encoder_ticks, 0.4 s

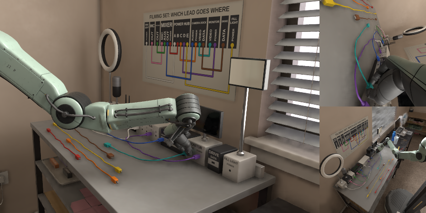R joints 31 44 55 52 -99 -131, 732 -193 844, 55 12 -83, -13 99 5, 4, tips 20 39 148, 21 71 150, 8 54 75, -13 52 67. Torso joints 565. Base. Camera 210 -1006 1217, 44 87 -22, 89 -45 3
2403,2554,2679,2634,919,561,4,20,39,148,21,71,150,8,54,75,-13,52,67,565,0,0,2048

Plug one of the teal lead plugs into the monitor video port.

2396,2587,2613,2631,930,529,0,20,69,136,27,40,136,8,54,75,-13,52,67,565,0,0,2048
